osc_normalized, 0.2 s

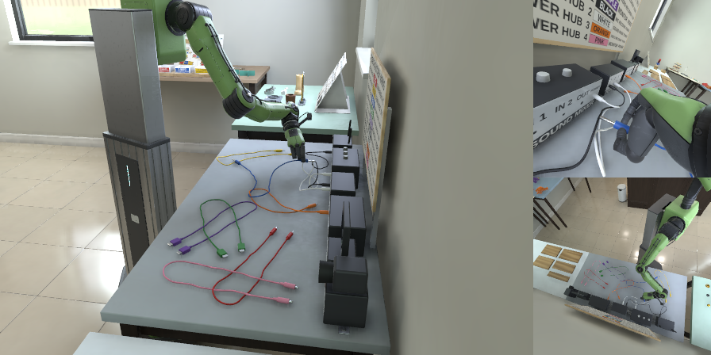R 239 -536 57, -2 -29 -96, -81 -56 19, 2, tips 18 34 106, 18 57 108, 7 45 62, -10 43 56. Base. Camera -1058 -1297 663, 74 53 -41, 58 -81 0

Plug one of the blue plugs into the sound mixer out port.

[-0.027, -0.121, -0.073, -0.052, -0.009, -0.156, 1.00, 0.000, 0.009, -0.006, 0.000, -0.006, -0.006, 0.000, 0.000, 0.000, 0.000, 0.000, 0.000, 0.000, 0.000, 0.000]
